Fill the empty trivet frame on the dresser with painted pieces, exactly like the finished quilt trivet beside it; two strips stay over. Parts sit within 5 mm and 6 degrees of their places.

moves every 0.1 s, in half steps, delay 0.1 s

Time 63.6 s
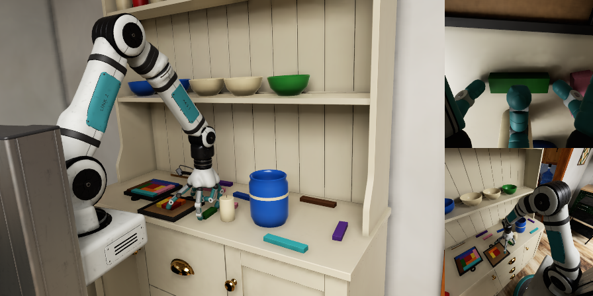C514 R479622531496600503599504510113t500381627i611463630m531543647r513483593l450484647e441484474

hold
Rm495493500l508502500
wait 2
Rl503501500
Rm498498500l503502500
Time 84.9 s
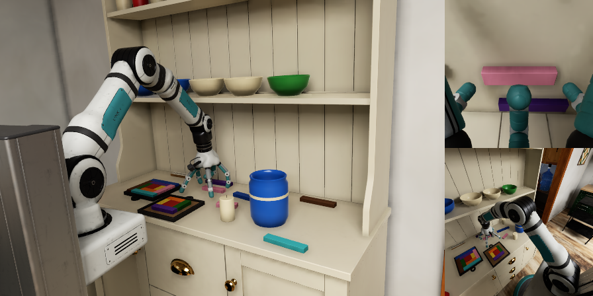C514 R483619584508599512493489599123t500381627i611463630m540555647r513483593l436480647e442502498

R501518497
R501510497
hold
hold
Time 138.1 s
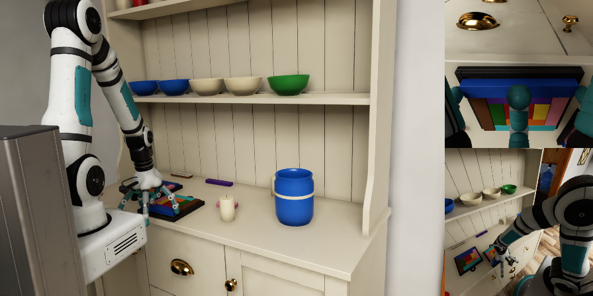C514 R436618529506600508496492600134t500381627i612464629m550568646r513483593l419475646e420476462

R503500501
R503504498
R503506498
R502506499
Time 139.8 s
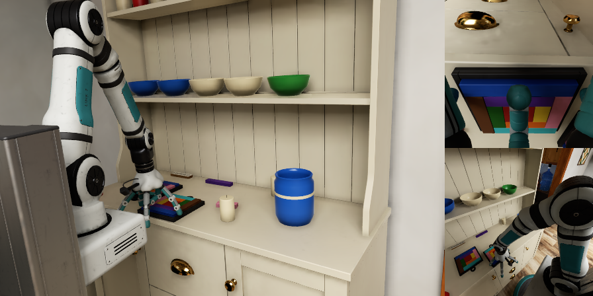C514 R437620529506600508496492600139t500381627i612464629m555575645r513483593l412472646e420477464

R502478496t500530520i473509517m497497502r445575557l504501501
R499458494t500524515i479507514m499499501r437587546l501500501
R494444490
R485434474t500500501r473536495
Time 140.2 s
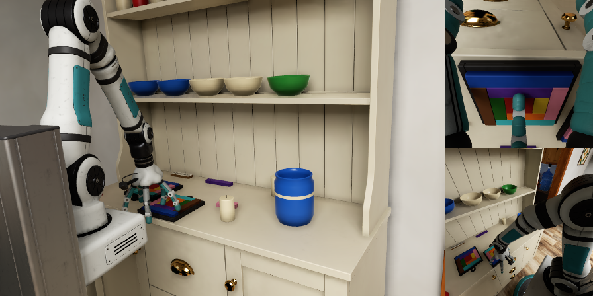C514 R436614529506600508496492600146t500409646i587471646m553572647r464550653l415472647e419475459

R475432462t500499500
R473438458t500500499
R478452464t500501500r499502499
R486468476
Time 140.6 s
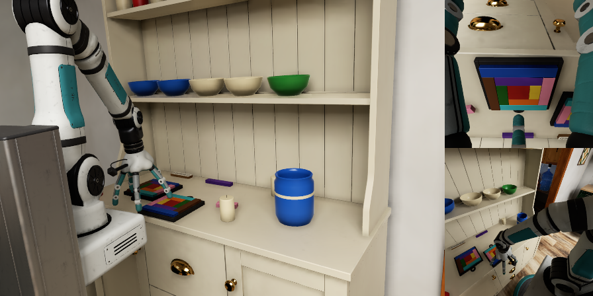C514 R431601521506599508496492600158t500409646i586472647m553573646r447572647l414472647e415473442

R492482486
R496492493
hold
hold
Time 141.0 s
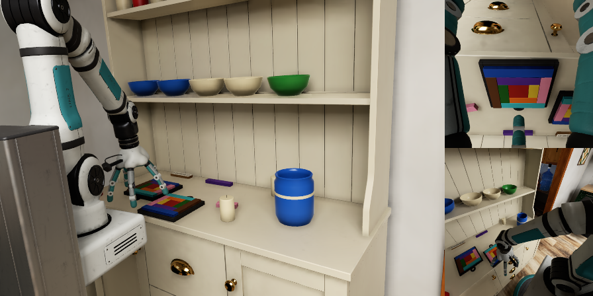C514 R429597519506600508496492600158t500410647i586472647m553573646r447573647l414472647e414473434

hold
hold
hold
hold
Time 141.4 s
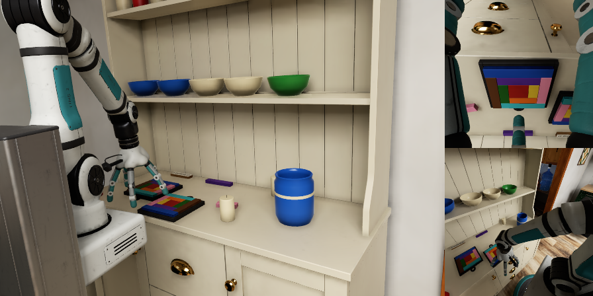C514 R429597519506600508496492600158t500410647i586472647m553573646r447573646l414472647e414473434

hold
hold
hold
hold
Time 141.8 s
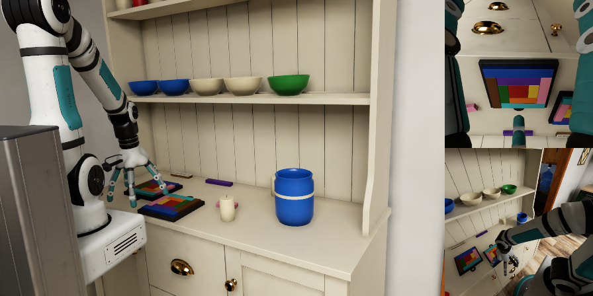C514 R429597519506600508496492600158t500410647i586472647m553573646r447573646l414472647e414473434

done
